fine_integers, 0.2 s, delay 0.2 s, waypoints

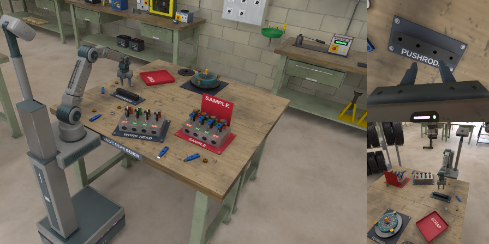R 641 77 1096, 12 5 -99, 42 -91 0, 48. Base. Camera -781 -1297 2050, 72 42 -55, 54 -84 6
64115,7672,109561,-30359,-6741,-1982,4817,0,0,0

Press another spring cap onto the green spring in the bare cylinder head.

67642,17354,107653,-30247,-6817,-2495,4817,32,0,8
